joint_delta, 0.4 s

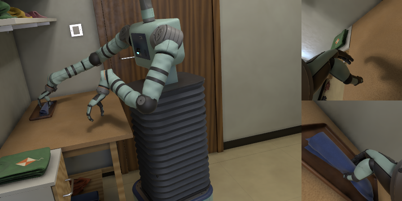R joints 42 53 -37 52 68 -47 31, 603 -492 21, 0 0 -100, 97 -24 0, 19, tips 12 20 105, 18 51 106, 3 51 106. L joints 36 18 -55 116 57 -147 141, 395 50 74, 0 0 -100, -94 -35 0, 53, tips 13 -6 104, 18 -72 105, 4 -72 105. Torso joints 272. Base. Camera 636 1282 534, -38 -87 -32, -89 43 -11

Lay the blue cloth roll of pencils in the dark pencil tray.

R499500500501499500502532t500486500i500521500m500519500 L500500500500500500500501t500501500i500500500m500500500 B500500500
